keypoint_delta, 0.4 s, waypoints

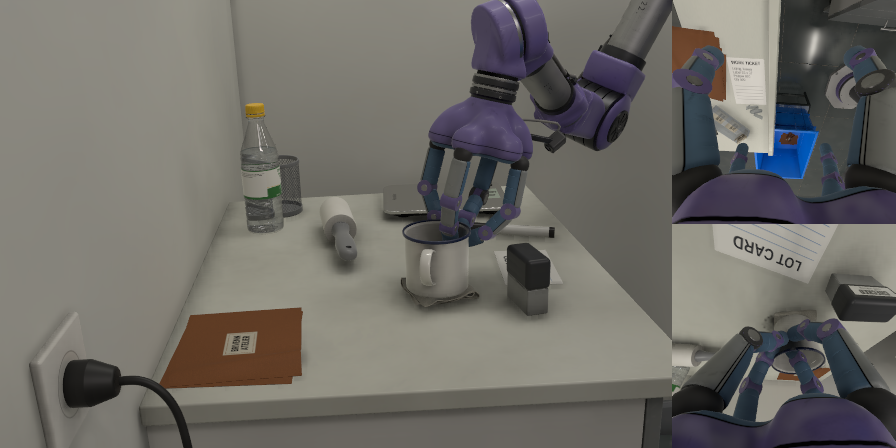R 145 336 937, -26 96 -10, -48 -21 -85, 0, tips 0 -3 175, 17 3 174, -4 13 178, -14 -4 174. L 543 221 403, 0 100 0, -77 0 64, 195, tips 0 110 179, 110 0 179, 0 -110 179, -110 0 179. Camera 408, -2 32 95, 100 6 0

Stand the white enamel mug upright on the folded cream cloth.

R502510501501502503497500495t500508494i499503499m501471479r514504492 L500500500
